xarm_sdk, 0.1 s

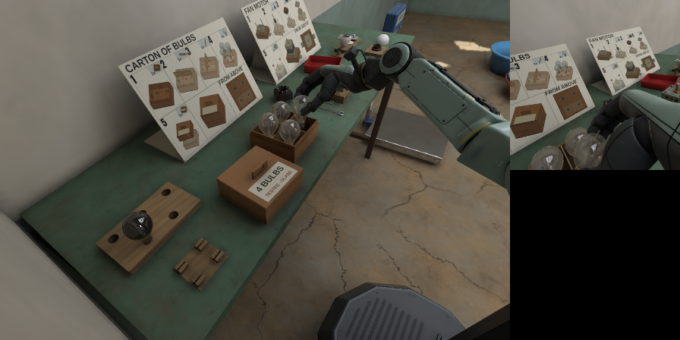R 564 -194 128, 54 45 -71, 65 -76 0, 50, tips 19 19 149, 31 86 150, 8 90 150, -14 52 67. Camera 246 413 546, 46 -54 -71, -80 -60 -6
arm.set_servo_cartesian([563.8, -194.2, 128.5, 179.9, -44.7, 40.3])
arm.set_gripper_position(366)
arm.move_thumb(19.5, 19.5, 148.6)
arm.move_index(30.6, 86.5, 150.2)
arm.move_middle(8.1, 89.9, 149.9)
arm.move_ring(-14.2, 51.6, 67.4)

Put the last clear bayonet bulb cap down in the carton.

arm.set_servo_cartesian([563.8, -194.0, 110.2, 179.9, -44.6, 40.3])
arm.set_gripper_position(255)
arm.move_thumb(20.7, 33.5, 146.6)
arm.move_index(30.1, 80.1, 149.1)
arm.move_middle(7.9, 81.9, 148.2)
arm.move_ring(-14.3, 51.7, 67.4)
